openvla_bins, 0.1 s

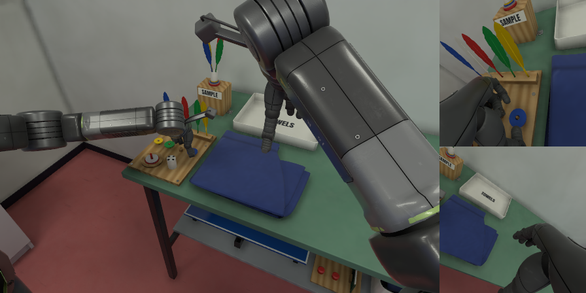R 105 -34 467, 1 77 64, 54 -54 64, 96, tips 15 -12 123, 21 106 124, 4 106 125, -13 107 122, -28 104 102. L -89 6 878, 19 73 65, 17 63 -76, 26, tips 16 -19 106, 16 -75 107, 6 -43 74, -10 -40 66, -22 -39 60. Base. Camera 608, -1 -76 -64

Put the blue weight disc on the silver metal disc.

128 128 128 128 128 128 255 128 128 128 128 128 128 128 128 128 128 128 128 128 128 128 128 129 130 128 128 128 67 128 128 128 128 128 128 128 128 128 128 128 128 128 128 128 128 128 128
